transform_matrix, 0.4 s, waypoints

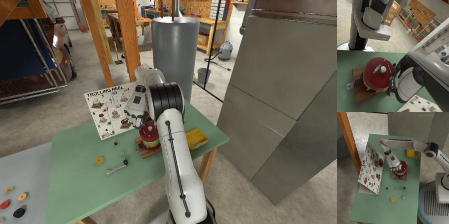R 583 -100 135, -1 1 -100, -64 77 2, 2, tips 24 49 154, 26 83 156, 9 62 103, -14 57 92, -30 56 83. Base. Camera 13 108 722, 64 -43 -63, -56 -83 0
matrix: -0.767 -0.642 -0.010 0.583 -0.642 0.767 0.013 -0.100 0.000 0.016 -1.000 0.135; gripper: 0.002; thumb: 0.024 0.049 0.154; index: 0.026 0.083 0.156; middle: 0.009 0.062 0.103; ring: -0.014 0.057 0.092; little: -0.030 0.056 0.083
base: 0.000 0.000 0.000

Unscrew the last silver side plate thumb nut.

matrix: -0.258 -0.966 0.007 0.581 -0.966 0.258 -0.003 -0.100 0.001 -0.007 -1.000 0.135; gripper: 0.000; thumb: 0.025 0.053 0.153; index: 0.026 0.080 0.155; middle: 0.009 0.062 0.098; ring: -0.014 0.059 0.087; little: -0.029 0.057 0.079
